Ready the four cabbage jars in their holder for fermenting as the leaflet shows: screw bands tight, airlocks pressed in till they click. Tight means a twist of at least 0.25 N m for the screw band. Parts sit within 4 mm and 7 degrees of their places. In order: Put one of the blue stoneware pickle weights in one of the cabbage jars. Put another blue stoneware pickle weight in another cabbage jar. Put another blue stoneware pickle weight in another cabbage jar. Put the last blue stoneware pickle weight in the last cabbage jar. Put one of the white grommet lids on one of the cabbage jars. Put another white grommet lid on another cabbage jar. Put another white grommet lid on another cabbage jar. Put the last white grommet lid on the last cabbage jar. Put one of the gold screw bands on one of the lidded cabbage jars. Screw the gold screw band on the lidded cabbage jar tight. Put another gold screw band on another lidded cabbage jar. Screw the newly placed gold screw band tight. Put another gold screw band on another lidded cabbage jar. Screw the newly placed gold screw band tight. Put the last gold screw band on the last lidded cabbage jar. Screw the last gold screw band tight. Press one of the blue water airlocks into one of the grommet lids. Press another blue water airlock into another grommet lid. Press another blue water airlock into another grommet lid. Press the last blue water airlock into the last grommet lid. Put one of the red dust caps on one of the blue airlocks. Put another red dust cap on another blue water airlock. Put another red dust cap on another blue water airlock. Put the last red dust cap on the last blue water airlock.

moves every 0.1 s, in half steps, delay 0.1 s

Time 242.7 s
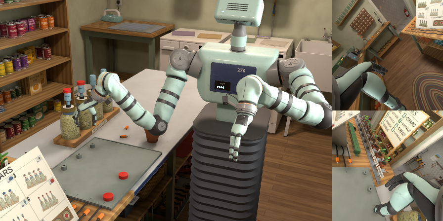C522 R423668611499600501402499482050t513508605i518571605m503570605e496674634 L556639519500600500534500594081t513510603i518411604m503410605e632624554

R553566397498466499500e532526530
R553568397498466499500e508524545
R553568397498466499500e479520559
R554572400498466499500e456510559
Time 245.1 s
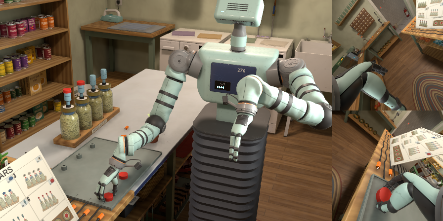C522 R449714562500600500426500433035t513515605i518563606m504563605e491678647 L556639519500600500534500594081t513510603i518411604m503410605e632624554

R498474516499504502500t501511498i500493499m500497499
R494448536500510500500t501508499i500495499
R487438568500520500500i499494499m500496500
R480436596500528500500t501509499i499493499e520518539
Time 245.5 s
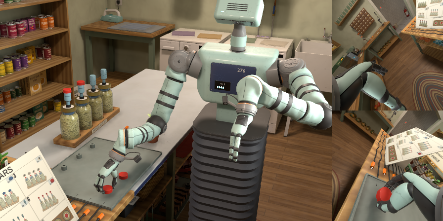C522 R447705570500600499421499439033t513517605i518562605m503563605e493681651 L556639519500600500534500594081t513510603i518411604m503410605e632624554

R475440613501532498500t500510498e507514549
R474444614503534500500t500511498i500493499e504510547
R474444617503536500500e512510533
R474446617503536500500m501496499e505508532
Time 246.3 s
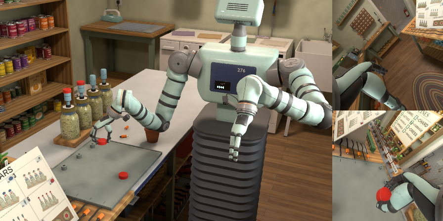C522 R435680620500600499401500485032t513517605i518562605m504562606e495684666 L556639519500600500534500594081t513510603i518411604m503410605e632624554

R473450619503536500500e498498483
R474452620503536500500e492494471
R474452620502536501500e481490462
R474454620503538502500e467484461
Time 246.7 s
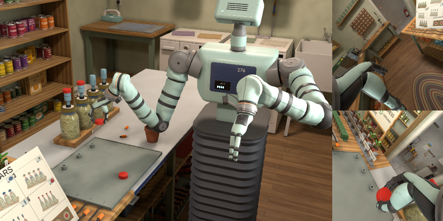C522 R428669647500600498401500511032t513517605i518562605m504562606e494683661 L556639519500600500534500594081t513510603i518411604m503410605e632624554

R474454620504538501500e455474454
R474454620503536500500e442464454
R474456620503536500500e434456468
R475458623503536500500e427452486
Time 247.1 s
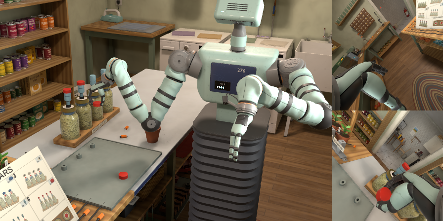C522 R422659673500600498407500537032t513517605i518562605m504562606e482675651 L556639519500600500534500594081t513510603i518411604m503410605e632624554

R475458623503538500500e424448506
R475460623504538501500t502511498e427454534
R473462624504538501500e436460564
R475462625503536500500e446464585
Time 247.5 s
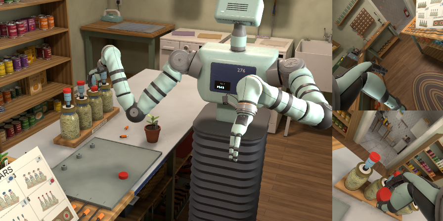C522 R415650700500600499421501561032t513517605i518562605m504562606e465665657 L556639519500600500534500594081t513510603i518411604m503410605e632624554

R475464625503536500500
R473470624503538502500
R473478624503538502500
R475490618503536502500
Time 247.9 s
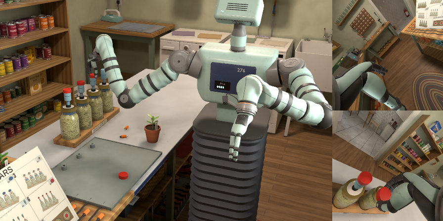C522 R409644727501600499440501580032t514517605i518562605m504562605e457656677 L556639519500600500534500594081t513510603i518411604m503410605e632624554

R483512589503526502500e508492577
R489530555503516502500
R497524526
R501508506
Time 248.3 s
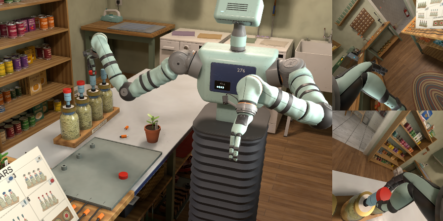C522 R405648741500600500452500588032t514517605i518562605m504562605e458655688 L556639520500600500534500594081t513510603i518411604m503410605e633624554

R501500498502502501500t500509499i499494499m500497499
Rt500507499i499495499
hold
R501502498i500495499
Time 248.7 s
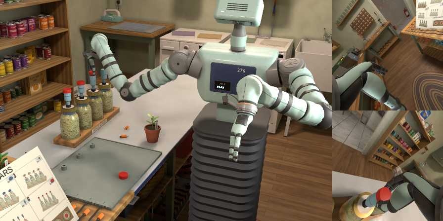C522 R405648741500600500453500588033t514516605i518562605m504562605e458655689 L556639519500600500534500594081t513510603i518411604m503410605e632624554

R500504497501500498500m500498499
R500504497504500495500
R500508497
R501510498
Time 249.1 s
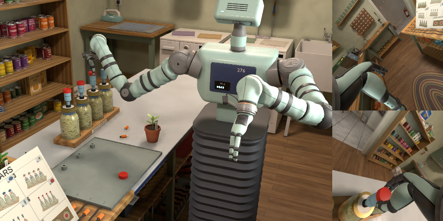C522 R405649741502600502453499588033t514516605i518562605m504562605e459656689 L556639519500600500534500594081t513510603i518411604m503410605e632624554

R503512500
R501512498
R501512498
R502512497t499506499i500497500
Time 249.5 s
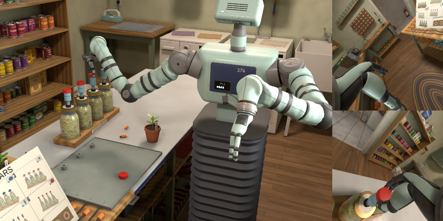C522 R405651741502600502453499588033t514516605i518562605m504562605e460657689 L556639519500600500534500594081t513510603i518411604m503410605e632624554

Rt500502500i500499500m500499500
R503502500t500499500i500501500m500501500
R503502500t500498500i500501500m500501500
Rt500498500i500502500m500502500
